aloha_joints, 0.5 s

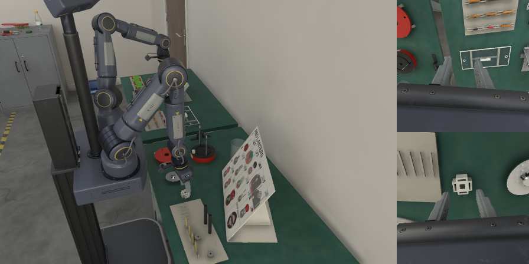R joints -16 43 -28 138 -7 -7 -6, 318 -215 55, 14 2 -99, -15 99 0, 47. L joints -22 7 -42 102 -15 66 -26, 381 371 308, 0 0 -100, 20 98 0, 40. Torso joints 585. Base. Camera 59 -1211 983, 26 81 -53, 95 -31 -1
[-0.384, 0.129, -0.735, 1.776, -0.260, 1.158, -0.451, 0.36, -0.278, 0.757, -0.493, 2.409, -0.131, -0.129, -0.110, 0.43, 0.585, 0.000, 0.000, 0.000]

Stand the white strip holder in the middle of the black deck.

[-0.384, 0.128, -0.736, 1.777, -0.261, 1.158, -0.450, 0.36, -0.201, 0.901, -0.449, 2.371, -0.132, -0.247, -0.104, 0.43, 0.585, 0.000, 0.000, 0.000]
